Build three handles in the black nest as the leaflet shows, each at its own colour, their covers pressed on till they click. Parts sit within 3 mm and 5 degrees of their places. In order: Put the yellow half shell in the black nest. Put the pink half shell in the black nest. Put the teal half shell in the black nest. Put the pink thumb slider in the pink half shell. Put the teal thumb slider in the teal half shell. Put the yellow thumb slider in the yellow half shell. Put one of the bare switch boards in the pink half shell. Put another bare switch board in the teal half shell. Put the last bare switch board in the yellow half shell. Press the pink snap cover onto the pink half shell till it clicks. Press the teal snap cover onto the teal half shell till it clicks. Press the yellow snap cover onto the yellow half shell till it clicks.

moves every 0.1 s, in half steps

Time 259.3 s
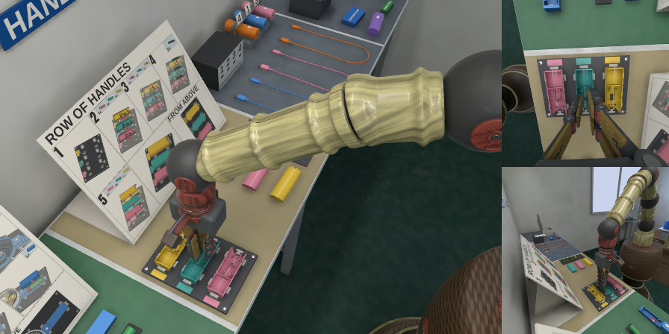C552 R478706359500600500411500545011e566582339

R505472505500500502504
R513462522503500510500
R524462542505500521500
R541466566510500530500
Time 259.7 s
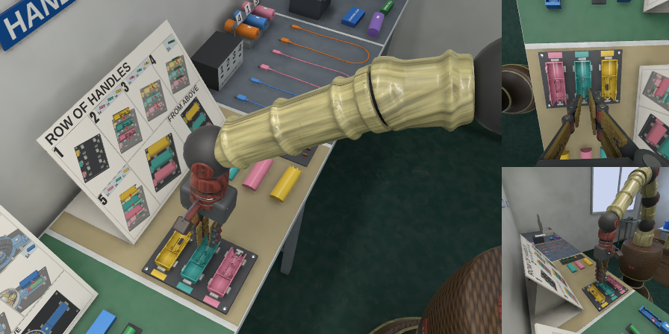C552 R480701363493600502411493545015e573576340

R551472586511500534500
R557480595515500534500
R557486599517500535500
R559490599518500529500
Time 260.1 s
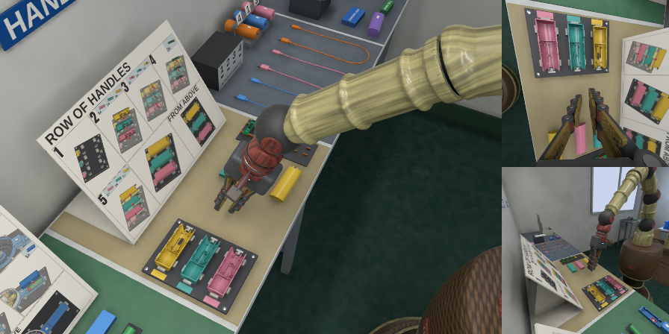C552 R492696384466593513417464543015e590567343

R559490599517502521500
R559494599515502508500
R559498599510502497500
R559500599504502486500
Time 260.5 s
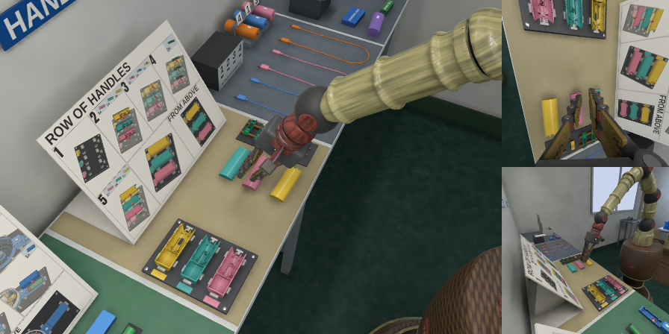C552 R504696404462590521419456540015e598565348

R561500599499504480500
R563502598492502471500
R563506596485502466500
R560508591481502465500
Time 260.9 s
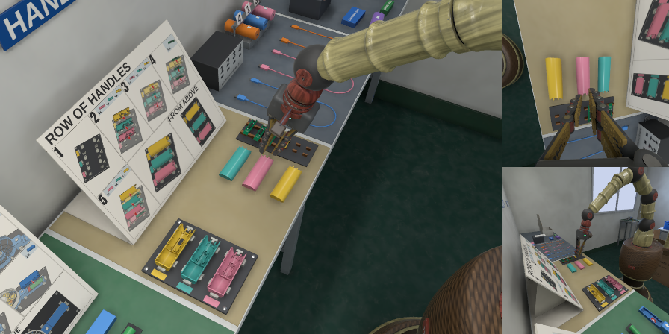C552 R516697424480597514413476544015e597568359

R555512582479502465500
R545514567480500469500
R536516549483500475500
R521514525490500486500
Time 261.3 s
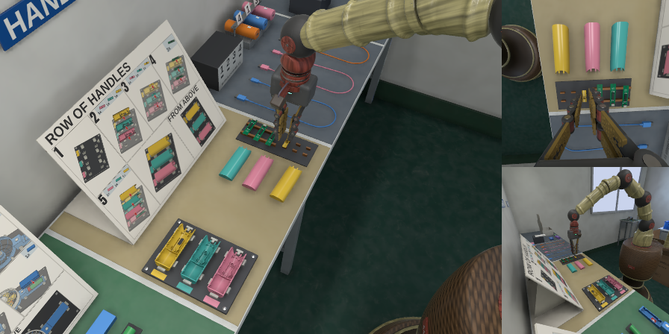C552 R523701436498600501411497545015e591576373

R511512510
hold
R502500498
hold
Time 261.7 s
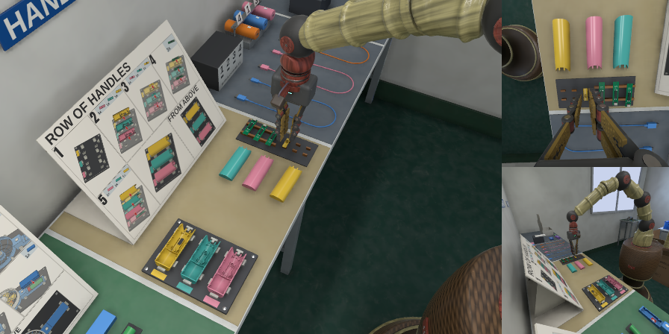C552 R525703438500600499411500545015e590578375

hold
hold
hold
R501494494
hold
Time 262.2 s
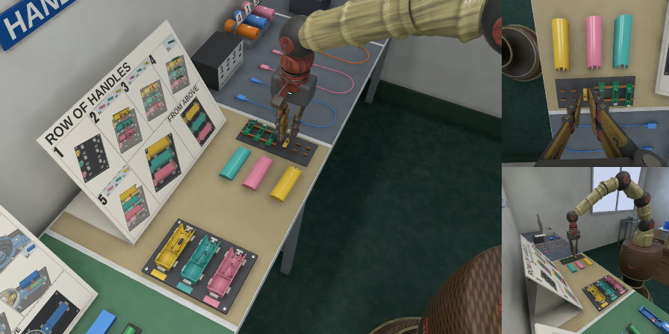C552 R525703438500600500411500545015e590578375

hold
hold
hold
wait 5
R501510496
